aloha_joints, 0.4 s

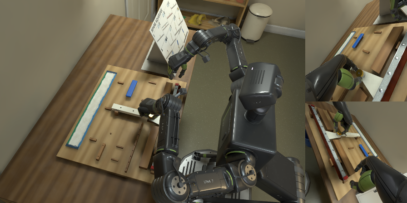R joints 124 70 -87 126 -76 77 -152, 367 -205 85, -1 1 -100, 84 55 0, 18, tips 15 24 124, 16 70 125, 6 43 74, -10 40 66, -21 39 60. L joints 121 35 -94 115 88 -71 57, 428 39 60, 1 1 -100, -89 46 0, 8, tips 18 -31 124, 18 -62 126, 6 -45 63, -10 -43 56, -22 -42 51. Torso joints 199. Base. Camera 289 621 945, 13 -59 -79, -96 -27 4
[2.113, 0.604, -1.634, 2.014, 1.536, -1.237, 1.000, 0.08, 0.018, -0.031, 0.124, 0.018, -0.062, 0.126, 0.006, -0.045, 0.063, -0.010, -0.043, 0.056, -0.022, -0.042, 0.051, 2.169, 1.213, -1.526, 2.199, -1.321, 1.343, -2.649, 0.18, 0.015, 0.024, 0.124, 0.016, 0.070, 0.125, 0.006, 0.043, 0.074, -0.010, 0.040, 0.066, -0.021, 0.039, 0.060, 0.199, 0.000, 0.000, 0.000]

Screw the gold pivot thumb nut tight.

[2.113, 0.600, -1.631, 2.012, 1.543, -1.234, 1.000, 0.15, 0.018, -0.025, 0.123, 0.016, -0.068, 0.125, 0.006, -0.045, 0.062, -0.011, -0.043, 0.056, -0.022, -0.042, 0.051, 2.169, 1.213, -1.526, 2.199, -1.322, 1.343, -2.649, 0.18, 0.015, 0.024, 0.124, 0.015, 0.070, 0.125, 0.007, 0.043, 0.074, -0.010, 0.040, 0.066, -0.022, 0.039, 0.059, 0.199, 0.000, 0.000, 0.000]
